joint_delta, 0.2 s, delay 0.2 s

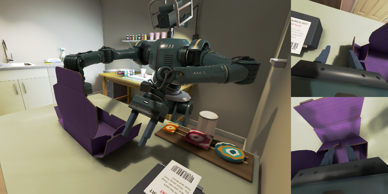R joints 86 6 -92 41 89 -85 -55, 616 -82 72, 1 1 -100, -100 0 -1, 38. L joints 80 51 -86 92 55 -59 -129, 622 269 100, 62 -1 -78, 0 -100 1, 57. Torso joints 405. Base. Camera 864 506 342, -73 -60 -32, -65 76 4

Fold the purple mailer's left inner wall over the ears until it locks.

R486488497470500508480502 L482470542498556540550501 T499
